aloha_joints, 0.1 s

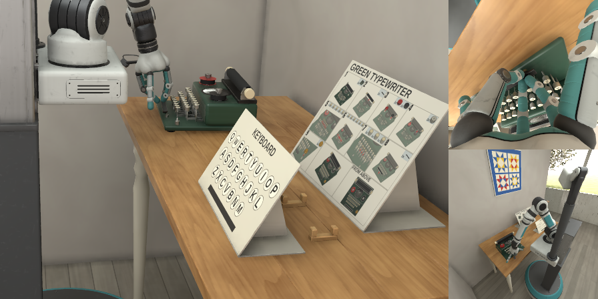R joints -59 23 133 -39 22 99, 320 319 52, 26 -2 -96, 96 -8 27, 4, tips 0 -10 147, 113 -37 129, 7 8 147, -6 7 146, -113 -37 129. Torso joints 669. Base. Camera -42 -1616 580, 27 91 -33, 96 -26 7
[-1.029, 0.397, 2.314, -0.678, 0.385, 1.736, 0.02, 0.000, -0.010, 0.147, 0.113, -0.037, 0.129, 0.007, 0.008, 0.147, -0.006, 0.007, 0.146, -0.113, -0.037, 0.129, 0.669, 0.000, 0.000, 0.000]

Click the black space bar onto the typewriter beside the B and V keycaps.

[-1.002, 0.352, 2.361, -0.673, 0.373, 1.705, 0.03, 0.000, -0.010, 0.147, 0.113, -0.036, 0.129, 0.006, 0.008, 0.147, -0.004, 0.011, 0.148, -0.114, -0.037, 0.129, 0.668, 0.000, 0.000, 0.000]
